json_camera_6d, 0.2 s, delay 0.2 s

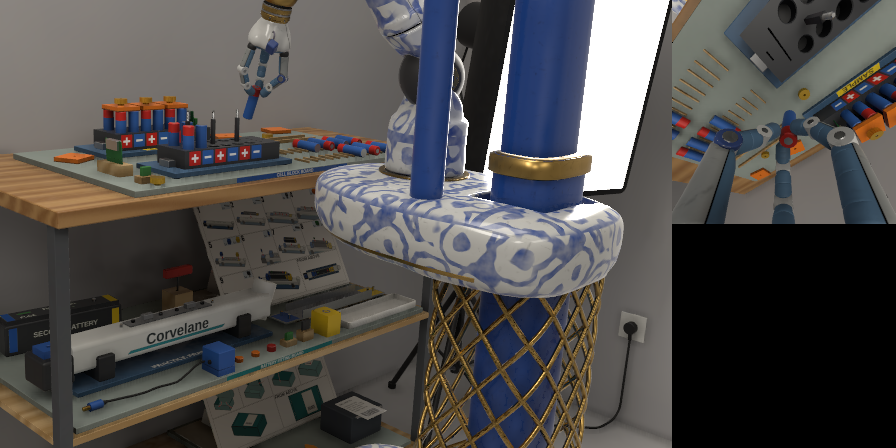R -160 -280 1789, -25 88 41, -88 -38 28, 17, tips 0 -13 145, 17 7 146, -16 8 146. Base. Camera 1186, 5 -97 -24
{"arm": {"position": [-0.160, -0.280, 1.789], "rotation": [-0.404, 0.293, -0.867, -0.880, -0.383, 0.281], "gripper": 0.017, "thumb": [0.000, -0.013, 0.145], "index": [0.017, 0.007, 0.146], "middle": [-0.016, 0.008, 0.146]}, "base": [0.000, 0.000, 0.000]}

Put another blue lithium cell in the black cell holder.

{"arm": {"position": [-0.202, -0.290, 1.718], "rotation": [0.138, 0.362, -0.922, -0.978, -0.098, -0.185], "gripper": 0.002, "thumb": [0.000, -0.013, 0.145], "index": [0.013, 0.007, 0.144], "middle": [-0.012, 0.007, 0.145]}, "base": [0.000, 0.000, 0.000]}
